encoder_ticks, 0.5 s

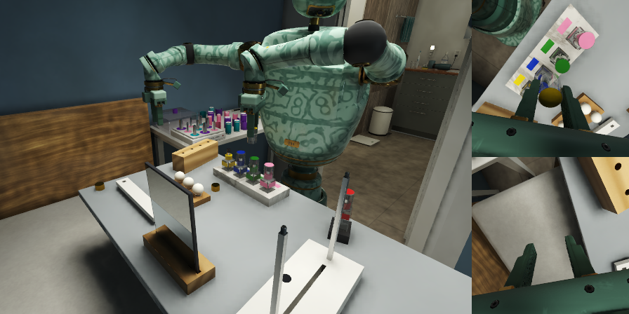R joints 83 89 -80 112 121 -104 77, 378 -468 957, -1 0 -100, 35 94 0, 42. L joints 112 3 -100 106 129 -94 54, 353 -51 996, 0 1 -100, 96 27 0, 30. Torso joints 312. Base. Camera 1063 380 1275, -75 -52 -41, -58 82 2
2996,3063,1141,3326,3425,861,2920,42,3321,2084,911,3256,3516,984,2664,30,312,0,0,2048

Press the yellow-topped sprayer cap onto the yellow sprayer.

2996,3063,1141,3326,3425,861,2920,42,3253,1868,906,3012,3489,979,2587,0,312,0,0,2048
